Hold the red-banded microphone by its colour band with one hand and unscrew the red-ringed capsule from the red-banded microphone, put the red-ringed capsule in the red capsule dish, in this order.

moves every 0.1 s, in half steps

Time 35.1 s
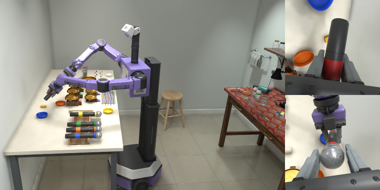C524 R344701756456548424419442509059e410645865 L326722735443575533422437506038e439679694

R500500500435572387500e508474483
R500498500437572386500e508474483
R500498500437572386500
R500498500435572387500
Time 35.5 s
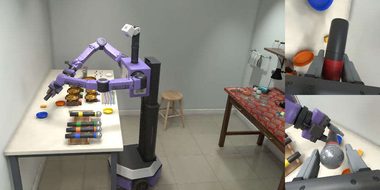C524 R344701756457549424415506552059e411641862 L326722735443575533422437506038e439679694

R500498500435572387500
R501500502436572389500
R500498500436572389500
R501500502438572388500
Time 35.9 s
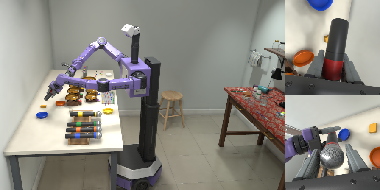C524 R344701756457548424461566564059e411639860 L326722735443575533422437506038e439679694

R500500500437572386500
R502498499435572387500
R502498499435572387500
R503498501436570389500
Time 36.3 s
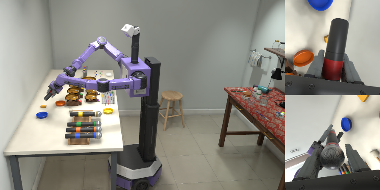C524 R344701756456548424531587537059e412638860 L326722735443575533422437506038e439679694

R501500502436570389500
R501500502438570388500
R500500500437572386500
R500498500437572386500
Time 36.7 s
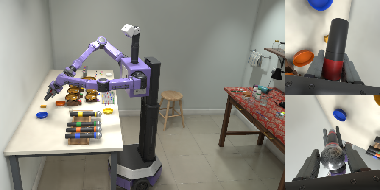C524 R344701756457548424582556489059e412638860 L326722735443575533422437506038e439679694

R502498499435572387500
R502498499439568394500
R503500501455550422500
R501500502474530453500
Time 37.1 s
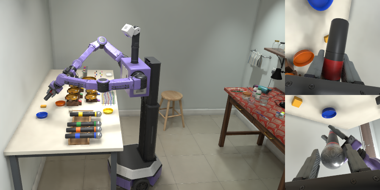C524 R344701756457548424586497449059e412638860 L326722735443575533422437506038e439679694

hold
hold
hold
hold
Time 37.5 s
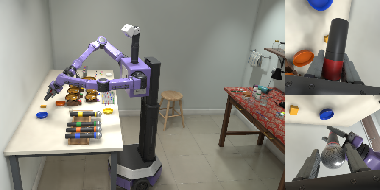C524 R344701756457548424582486444059e412638860 L326722735443575533422437506038e439679694

R502498499510486519460
R502498499523474542460
R502498499539456570460
R502498499551442591490
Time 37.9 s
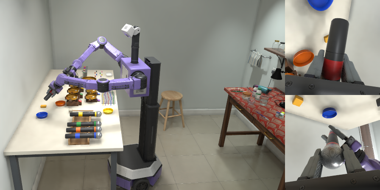C524 R344701756457548424589512456047e412638860 L326722735442575533422438506038e439679694

R502500499559434603490
R502500499563430609490
R503500501564428611500
R503500501564428611500
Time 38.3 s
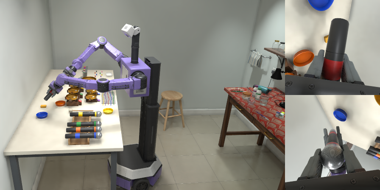C524 R344701756456548424573569502047e412638860 L326722735443575533422438506038e439679694

R503500501564428611500
R503500501564428611500
R503500501566428610500e491528523
R503500498566428610500
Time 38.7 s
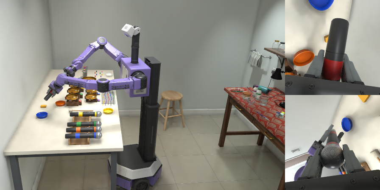C524 R344700756456548424513587547047e411639861 L326722735443575534422438505038e439679694

R502500499567428612500
R501502502565428613500
R501502502565428613500
R501502502565430613500
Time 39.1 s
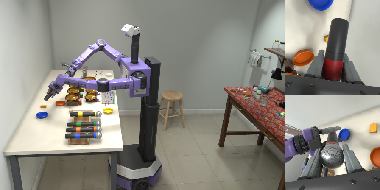C524 R344701756457548423446554564047e410646865 L326722735443575533422438506038e439679694

R503500501565430613500
R502500499565430613500
R502500499566428614500
R502500499566428614500
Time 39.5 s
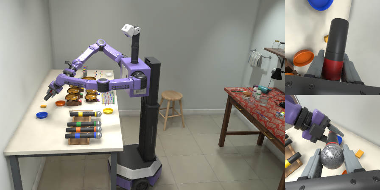C524 R344701756457548424411489544047e409646866 L326722735443575533422438506038e439679694

R500500500566428614500
R501500502565428613500
R502500499565428613500
R502500499565428613500
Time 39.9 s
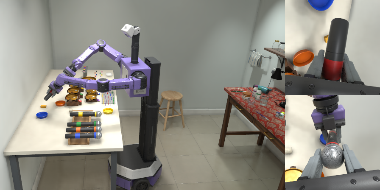C524 R344700756457548424428430497047e409647866 L326722735443575533422438506038e439679694

R502500499565428613500
R503500501565428613500
R503500501565428613500
R504500499565428613500
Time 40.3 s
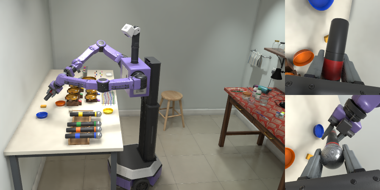C524 R344700756457548423488413452047e409648867 L326722735443575533422438505038e438679694

R504500499565430613500
R504502499565430613500
R502502499568428613500
R502500499568428613500
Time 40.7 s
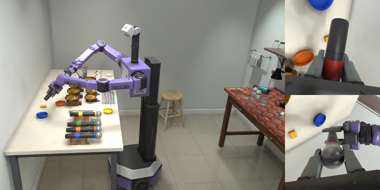C524 R344700756457547423555447436047e409648866 L326722735443575533422438506038e439679694

R502500499568428613500
R500500500562432608500
R500500500546450580500
hold
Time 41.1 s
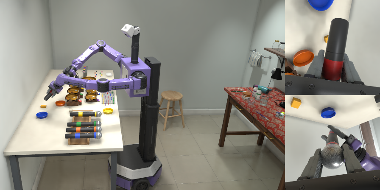C524 R344701756457548423588503453047e409648866 L326722735443575533422438506038e439679694

R503500501513488520500
hold
hold
R502500499
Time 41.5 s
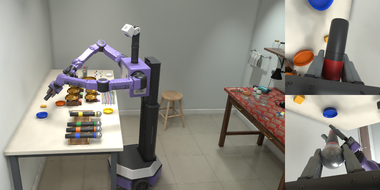C524 R344700756457548424589510456047e409648866 L326722735443575533422438506038e439679694

R502500499499502498512
R500500500491512482500
R502500499478524459500
R502498499462542432500
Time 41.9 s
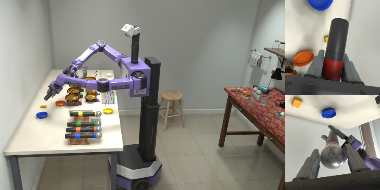C524 R344701756457548424586497449059e409648866 L326722735442575533422437506038e439679694

R503498501450556411500
R501498502441566397500
R501500502438570392500e502492496
R502500499436570389500
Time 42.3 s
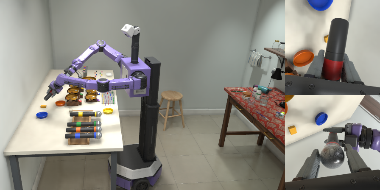C524 R344701756457548424549441435059e409648866 L326722735442575533422437506038e439679694

R502500499436570389500
R502500499435572387500e502494496
R501500502437572386500e504490495
R503498501437572386500
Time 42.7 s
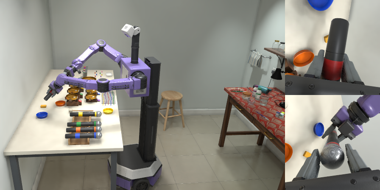C524 R344701756457548424480413456059e409647866 L326722735443575533422438506038e439679694

R502498499435572387500e501490494
R502498499436572389500e502488492
R500500500436572389500e503488493
R501500502435572387500e505482489
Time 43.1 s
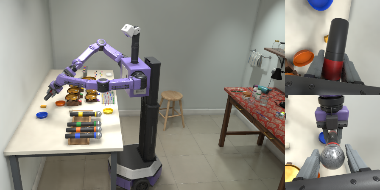C524 R344701756457548424424435502059e410645865 L326722735442575533422437506038e439679694

R500498500435572387500e507478486
R502498499435572387500e508474483
R500500500437572386500e508474483
R500498500435572387500
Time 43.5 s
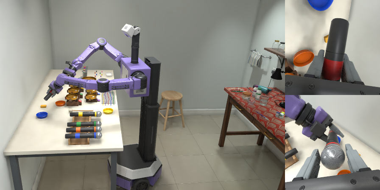C524 R344701756457548424412496548059e411642863 L326722735442575533422437506038e439679694

R500498500436572389500
R501498502436572389500
R501498502436570389500
R501500502438570388500
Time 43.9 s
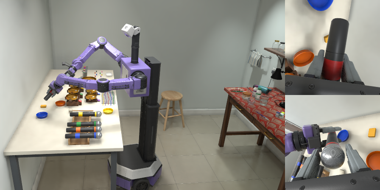C524 R344701756457548424452559565059e412639861 L326722735442575533422437506038e439679694

R500500500438570388500
R500500500438572388500
R500498500436572389500
R502498499436572389500
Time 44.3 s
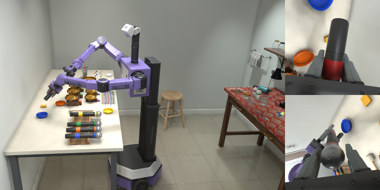C524 R344701756457548424521588544059e412638860 L326722735443575533422437506038e439679694

R503498501436572389500
R501500502436570389500
R501500502436570389500
R500500500436570389500
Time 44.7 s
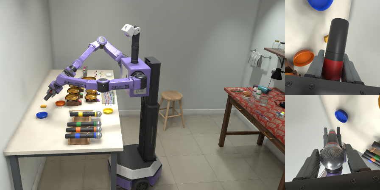C524 R344701756456548424576564497059e412638860 L326722735443575533422437506038e439679694

R502498499437570386500
R502498499437572386500
R502498499440568391500
R501500502455550422500
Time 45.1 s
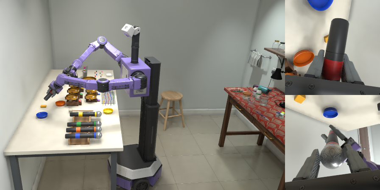C524 R344701756457548424588505453059e412638860 L326722735443575533422437506038e439679694

R501500502474530453500
hold
hold
hold
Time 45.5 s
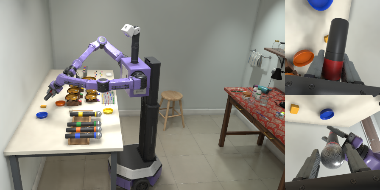C524 R344701756457548424583488445059e412638860 L326722735443575533422437506038e439679694

hold
R502498499510488519460
R502498499523474542460
R502498499539456570460
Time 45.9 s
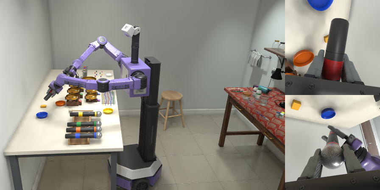C524 R344701756457548424587502451047e412638860 L326722735442575533422437506038e439679694

R502498499551442591490
R502498499559434603490
R502500499562430608490
R503500501563428609500
